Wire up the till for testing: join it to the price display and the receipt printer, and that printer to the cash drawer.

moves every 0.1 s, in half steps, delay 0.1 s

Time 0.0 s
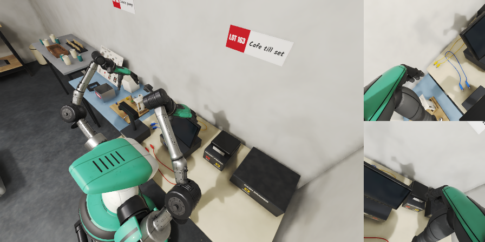C547 R498629370500600501582499558096t515488623i521606624m504606625r487607622l472604602e504635294 L418644458500600501419501442096t515512623i521394624m504394625r487393622l472396602e354656406

hold
R499496498 L499496498
R497488497e497490500 L497488497e498496507
R495476497e496478498 L496476495502500499500e495488510
R495466497502500499500e495466494 L495466497e491474508
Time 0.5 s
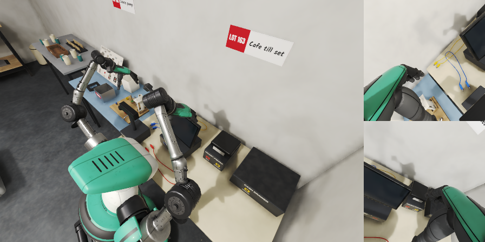C547 R498628370500600500582500558096t515488623i521606624m504606625r487607622l472604602e504634294 L417643458500600501419501442096t515512623i521394624m504394625r487393622l472396602e354655406

R495460497e493458492 L495460497e491464505
R497452497e489454493 L497454497e493454504
R499446498e485452497 L499448498e496448501
R500450500e486452496 L500450500e496448498
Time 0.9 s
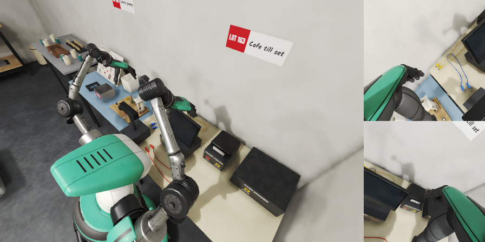C547 R497619369501600501582499558096t515488623i521606624m504606625r487607622l472604602e501626293 L416634457501600502419502442096t515512623i521394624m504394625r487393622l472396602e353647407

R500454500e489454493 L501454502e493450498
R500458500e491456492 L500456500e490452498
R500458500e491456492 L500458500e490454498
R502458499502500499500e491456492 L500458500e492454496
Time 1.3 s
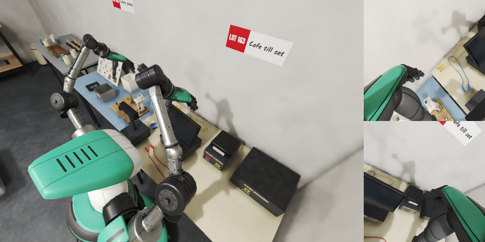C547 R497608369501600501582499558096t515488623i521606624m504606625r487607622l472604602e499615292 L416622457501600501419501442096t515512623i521394624m504394625r487393622l472396602e352636407

R502460499e492458494 L500460500e492456496
R502460499e490458495 L502458499e493454495
R501460502e490458498 L503460500e493454495
R501462502e492458496 L500462500e492456496
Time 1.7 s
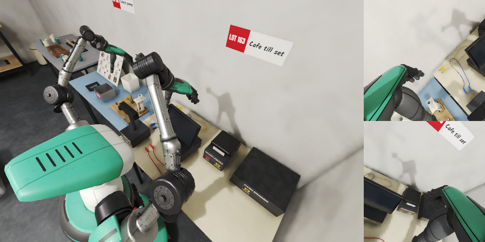C547 R497598369501600502582498558096t515488623i521606624m504606625r487607622l472604602e497606291 L416613457501600501419501442096t515512623i521394624m504394625r487393622l472396602e350626406

R500460500e490458498 L500460500e493456498
R500460500e490458498 L501460502e495456497
R500462500e492460496 L501462502e495456497
R501462502498500501500e490460498 L500460500e495456497
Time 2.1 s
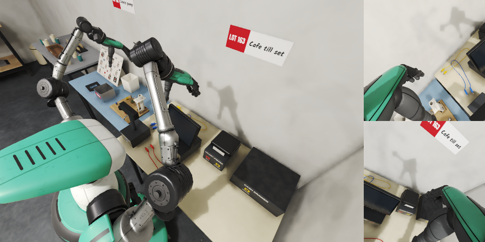C547 R497591369501600502582498558096t515488623i521606624m504606625r487607622l472604602e495597290 L416606457501600501419501442096t515512623i521394624m504394625r487393622l472396602e349616405

R501460502e492458499 L500458500e496454498
R501456502e490456498 L501456502e497452497
R503458500e492458496 L501458502e497454497
R503462500e495460497 L503462500e496456498
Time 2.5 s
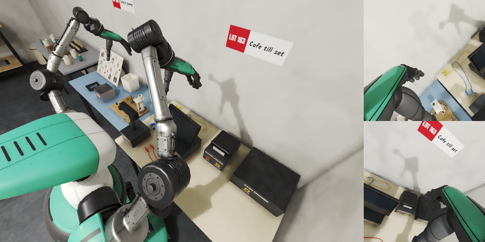C547 R497581370501600501582499558096t515488623i521606624m504606625r487607622l472604602e492588290 L417596457501600501419501442096t515512623i521394624m504394625r487393622l472396602e349606405

R503460500e495458497 L503460500e497456497
R501458502e493458498 L501458502e499454498
R501458502e493458498 L500458500e499456498
R501460502e496460498 L500460500e498458501
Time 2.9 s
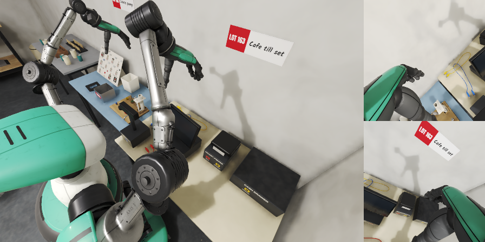C547 R498572370501600501582499558096t515488623i521606624m504606625r487607622l472604602e491579289 L417587458501600501419501442096t515512623i521394624m504394625r487393622l472396602e348596404

R501468502e500462497 L501466502e497462503
R501476502e505466493 L501476502e495468504
R503484500e505478496 L503484500498500501500e497480503
R503494500498500501500
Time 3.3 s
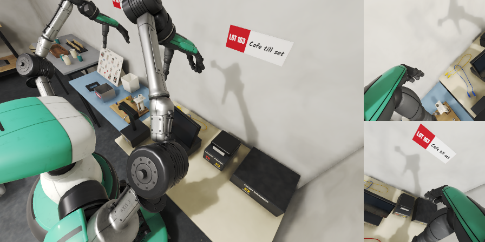C547 R498566370501600501582499558096t515488623i521606624m504606625r487607622l472604602e490571289 L417581458501600501419501442096t515512623i521394624m504394625r487393622l472396602e347588404

hold
R500498500
L500496500
hold
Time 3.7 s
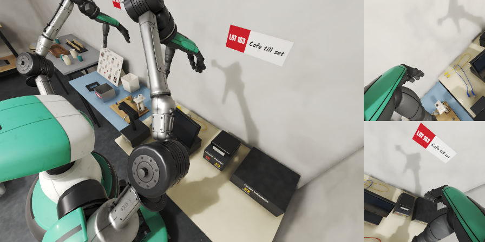C547 R498566370500600500582500558096t515488623i521606624m504606625r487607622l472604602e491570289 L418581458500600501419500442096t515512623i521394624m504394625r487393622l472396602e348587405

E499501
E491517
E475544
E458574
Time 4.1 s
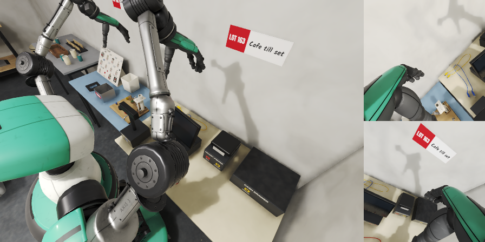C547 R498566370500600500582500558096t515488623i521606624m504606625r487607622l472604602e491570289 L418580458500600501419501442096t515512623i521394624m504394625r487393622l472396602e348586405

E448590
E451584
E467558
hold
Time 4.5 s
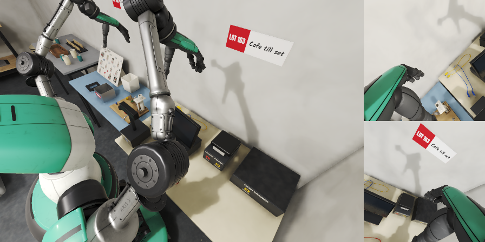C547 R498566370500600500582500558096t515488623i521606624m504606625r487607622l472604602e491570289 L418580458500600501419501442096t515512623i521394624m504394625r487393622l472396602e348586405

hold
hold
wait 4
Li499500500m500505500r500501500
Li497500500m500529496r500518501l500505503
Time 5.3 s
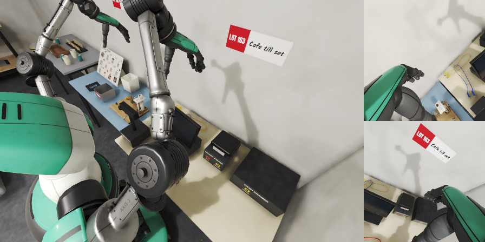C547 R498566370500600500582500558096t515488623i521606624m504606625r487607622l472604602e491570289 L418580458500600501419501442096t515512623i521394624m504394625r487393622l472396602e348586405

Li495500500m501554477r500547490l503533506
Li495500500m502553460r502563461l507560489
Lm502532455r503545449l507558460
Lr502519457l502531454
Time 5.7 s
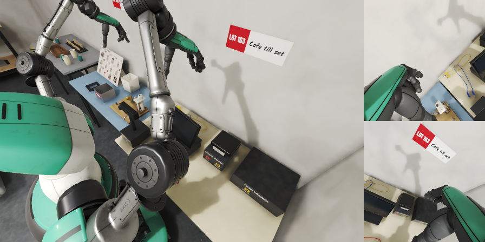C547 R498566370500600500582500558096t515488623i521606624m504606625r487607622l472604602e491570289 L418580458500600501419501442081t515512623i517395624m505436613r487427618l474416609e348586405

Lm500501489l501506469
Lm500501496l500498490
Lr500500497l501499496
hold
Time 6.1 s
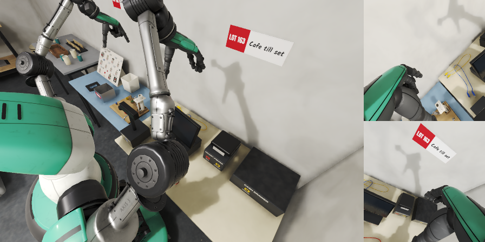C547 R498566370500600500582500558096t515488623i521606624m504606625r487607622l472604602e491570289 L418580458500600501419501442072t515512623i515395624m506456576r490460568l478461562e348586405

hold
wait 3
Ri499500500m500493500r500499500
Ri497500500m500467494r500480501l501492504
Ri495500500m501444473r501448487l503463506
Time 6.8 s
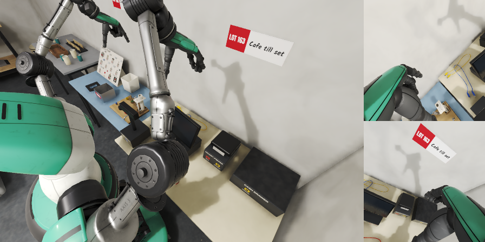C547 R498566370500600500582500558096t515488623i521606624m504602625r487606622l472604602e491570289 L418580458500600501419501442072t515512623i515395624m506457574r490460566l479461560e348586405

Ri495500500m502448457r502437457l507439486
Rm501471460r502457447l506446461
Rr502485460l505472455
Rm501497492r501498486l501495473
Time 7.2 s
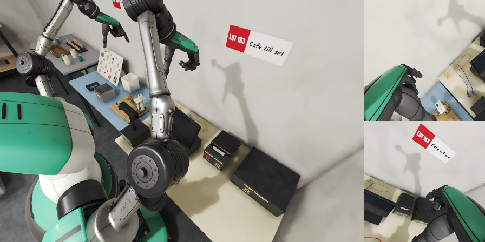C547 R498566370500600500582500558072t515488623i516605624m505545586r489541584l478544591e491570289 L418580458500600501419501442072t515512623i515395624m506457574r490460566l479461560e348586405

Rm501500494r500500498l500500491
Rr500500498
Rm500501497r500501497l500500498
hold
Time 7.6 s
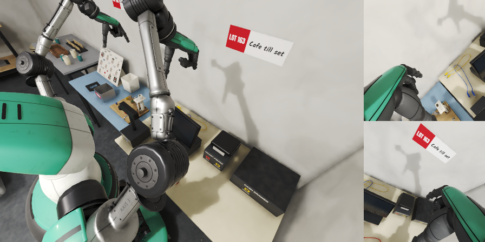C547 R498566370500600500582500558072t515488623i515605624m507544574r490540568l479538564e491570289 L418580458500600501419501442072t515512623i515395624m506457574r490460566l479461560e348586405

Rr500500498l501500498
Rl501500498
hold
Rl500500499
hold
Rl500501499
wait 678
B500500499
B497503494
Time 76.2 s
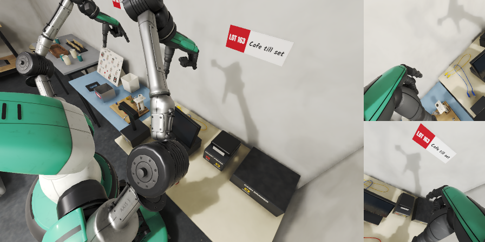C547 R498566370500600500582500558072t515488623i515605624m506544574r490540566l479539560e490570289 L418580458500600501419501442072t515512623i515395624m506457574r490460566l479461560e348586405

B493507486
B488511476
B484515468
B480519460
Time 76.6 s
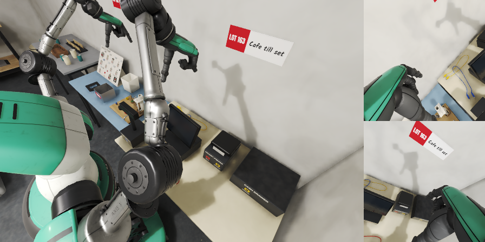C547 R498566367500600500584500555072t515488623i515605624m506544574r490540566l479539560e486570286 L421580458500600501416500445072t515512623i515395624m506457574r490460566l479461560e348586408

B477523453
B474526446
B472528440
B470530435
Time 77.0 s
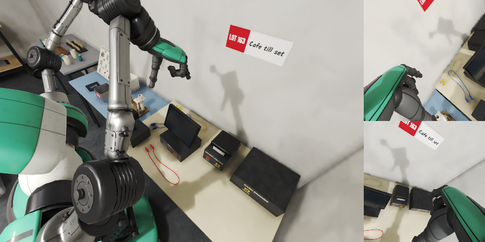C547 R491566356500600500591500541072t515488623i515605624m506544574r490540566l479539560e470570279 L429580458500600501409501459072t515512623i515395624m506457574r490460566l479461560e349586418

B469532433
B468534431
B467534430
B467533430
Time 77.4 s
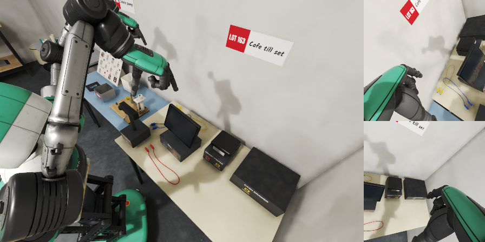C547 R480566343500600500598500521072t515488623i515605624m506544574r490540566l479539560e445570272 L440580455500600501402501479072t515512623i515395624m506457574r490460566l479461560e354586432

B468532432
B470531435
B471530439
B473527444
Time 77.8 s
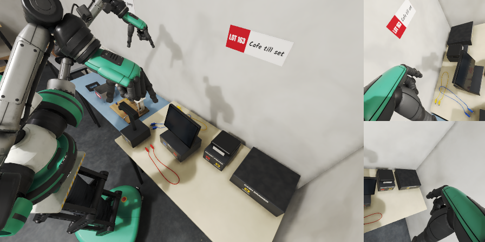C547 R467566333501600500600499501072t515488623i515605624m506544574r490540566l479539560e418570270 L450580451501600501400501498072t515512623i515395624m506457574r490460566l479461560e362586445

B476524450
B480520457
B483516464
B487512473
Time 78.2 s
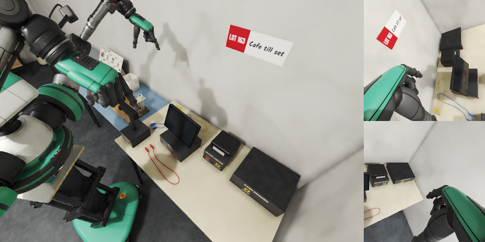C547 R457566328501600500599499487072t515488623i515605624m506544574r490540566l479539560e398570273 L457580447501600500401501513072t515512623i515395624m506457574r490460566l479461560e370586454

B491508482
B496504491
hold
hold
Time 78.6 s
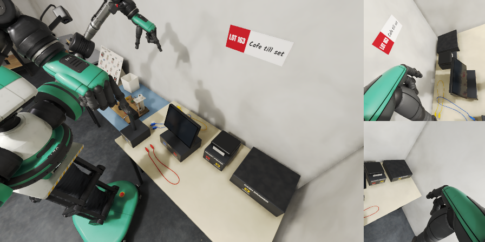C547 R454566326501600500598499482072t515488623i515605624m506544574r490540566l479539560e391570274 L460580445501600500402501517072t515512623i515395624m506457574r490460566l479461560e373586457

hold
hold
hold
hold
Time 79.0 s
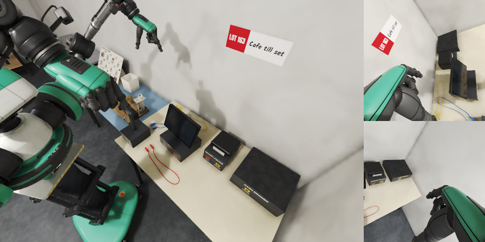C547 R454566326500600500598500482072t515488623i515605624m506544574r490540566l479539560e391570274 L460580445501600500402500517072t515512623i515395624m506457574r490460566l479461560e373586457

hold
hold
hold
hold
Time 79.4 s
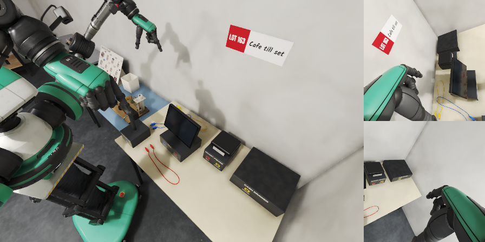C547 R454566326500600500598500483072t515488623i515605624m506544574r490540566l479539560e391570275 L460580445501600500402501517072t515512623i515395624m506457574r490460566l479461560e373586457

hold
hold
hold
hold
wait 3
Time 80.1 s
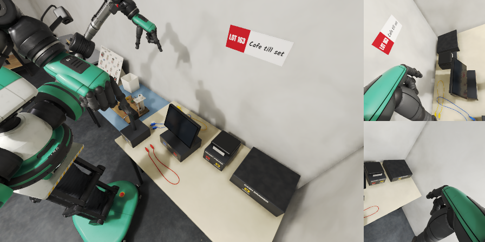C547 R454566326500600500598500483072t515488623i515605624m506544574r490540566l479539560e391570275 L460580445501600500402501517072t515512623i515395624m506457574r490460566l479461560e373586457

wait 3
E513499
E541497
E575494
E603492
E616491
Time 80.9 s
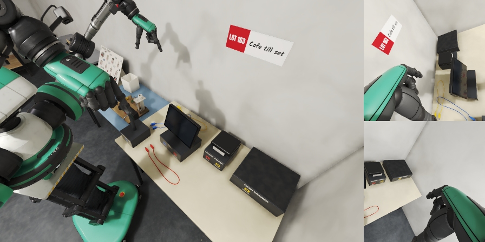C547 R454566326500600500598500482072t515488623i515605624m506544574r490540566l479539560e391570275 L460580445501600500402501517072t515512623i515395624m506457574r490460566l479461560e373586457

E610492
E586494
hold
hold
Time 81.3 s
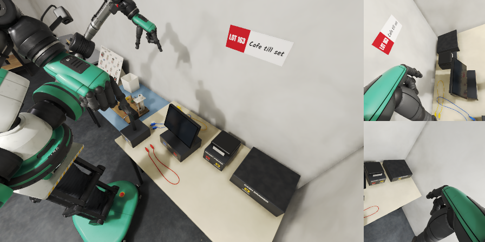C547 R454566326500600500598500482072t515488623i515605624m506544574r490540566l479539560e391570275 L460580445501600500402501517072t515512623i515395624m506457574r490460566l479461560e373586457

hold
hold
hold
hold
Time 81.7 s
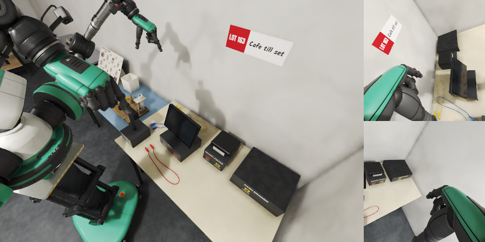C547 R454566326500600500598500482072t515488623i515605624m506544574r490540566l479539560e391570275 L460580445501600500402501517072t515512623i515395624m506457574r490460566l479461560e373586457

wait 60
R501500503502500501500
R502504508506498501500
R505510519515494502500
R507514529524490502500e508512482
R508516539532488504500e507514479
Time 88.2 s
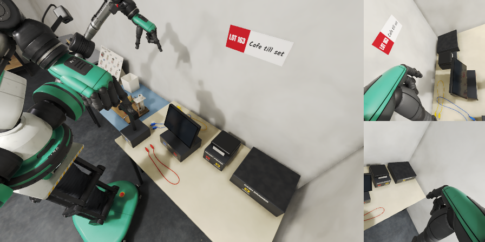C547 R455567329499600508599502486072t515488623i515605624m506544574r490540566l479539560e392571274 L460580445501600500402501517072t515512623i515395624m506457574r490460566l479461560e373586457

R505514549542488507500e511518476
R498512556551488510500e516526470
R492506564560488515500e518532464
R485496567571488521500e517536461
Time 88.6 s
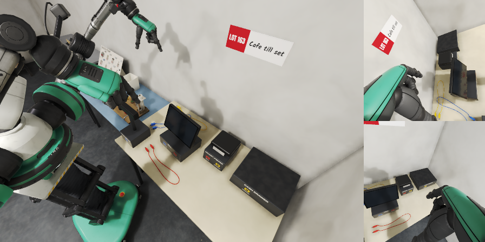C547 R455570342491592539599511497072t515488623i515605624m506544574r490540566l479539560e394575269 L460580445501600500402501517072t515512623i515395624m506457574r490460566l479461560e373586457

R478482565579488528500e517540457
R471464557585490536500e516548454
R467444543593494547500e515548453
R470428522598496559500e512558449
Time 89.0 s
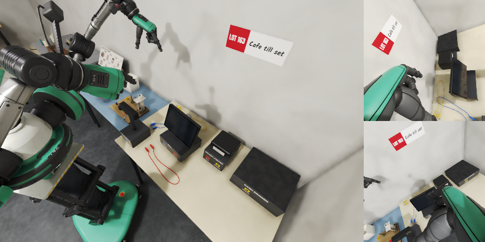C547 R450565355473559576595527513072t515488623i515605624m506544574r490540566l479539560e398583260 L460580445501600500402501517072t515512623i515395624m506457574r490460566l479461560e373586457

R477414496599496569500e511560451
R492406468601498579500e507562451
R511408440599498589500e500564450
R533420411600496596500e494568449
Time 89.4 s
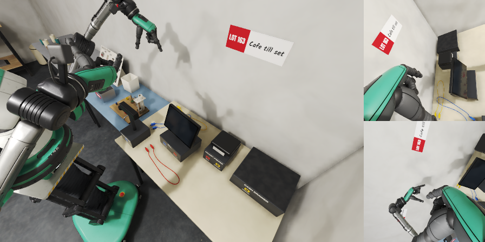C547 R446542355464467588571551548072t515488623i515605624m506544574r490540566l479539560e399595250 L460580445501600500402501517072t515512623i515395624m506457574r490460566l479461560e373586457

R555440389597496602500e489570450
R575470373594494607500e483572452
R589506364593494609500e480570454
R597546366589494611500
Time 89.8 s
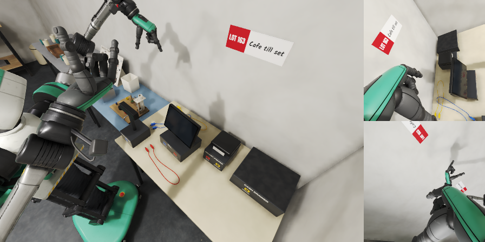C547 R461529329515409540530542586072t515488623i515605624m506544574r490540566l479539560e397609240 L460580445501600500402501517072t515512623i515395624m506457574r490460566l479461560e373586457

R595586374585494611500
R584618386581496609500e466560463
R568644403576500606500e468554471
R547666423569502602500e462548470
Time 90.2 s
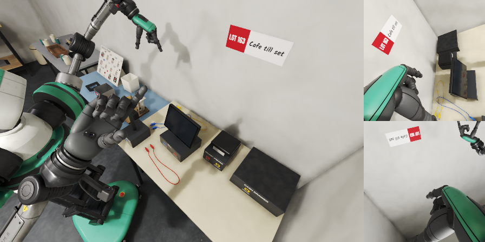C547 R482551301581442491509497600072t515488623i515605624m506544574r490540566l479539560e390621231 L460580445501600500402501517072t515512623i515395624m506457574r490460566l479461560e373586457

R522674439563506597500e459540471
R501682453559508596500e462536477
R485682464555508595500
R476680477554508589500
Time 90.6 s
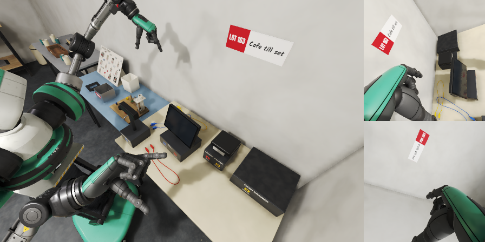C547 R486593288596518477528465589072t515488623i515605624m506544574r490540566l479539560e382630225 L460580445501600500402501517072t515512623i515395624m506457574r490460566l479461560e373586457

R469672485552510584500
R465652492549512577500
R463628498543512567500
R462602502533512555500
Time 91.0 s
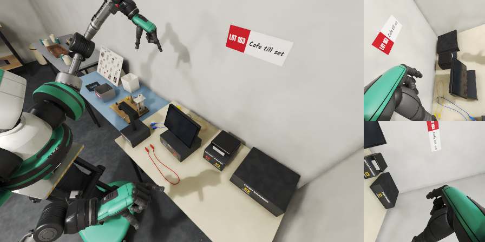C547 R479626285570570486555460573072t515488623i515605624m506544574r490540566l479539560e375636222 L460580445501600500402501517072t515512623i515395624m506457574r490460566l479461560e373586457

R465576501526510544500
R471554502518508533500
R481534501511506522500
R491516500506502510500
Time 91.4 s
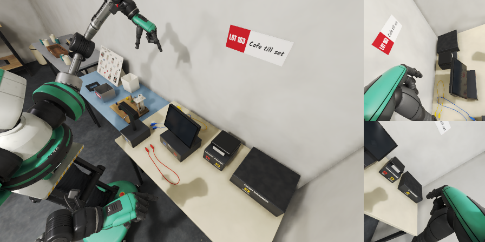C547 R470646286540591499573468560072t515488623i515605624m506544574r490540566l479539560e372639221 L460580445501600500402501517072t515512623i515395624m506457574r490460566l479461560e373586457

R498504499503500504500
hold
hold
hold
hold
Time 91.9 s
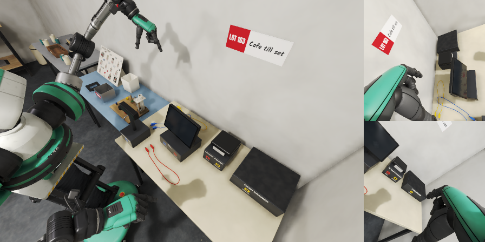C547 R469647286538593501574469559072t515488623i515605624m506544574r490540566l479539560e372639221 L460580445501600500402501517072t515512623i515395624m506457574r490460566l479461560e373586457

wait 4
L499500502
L502506508500498500500
L509516521503494499500
L515528538504488497500e493512508
L521542553506486497500e490516510
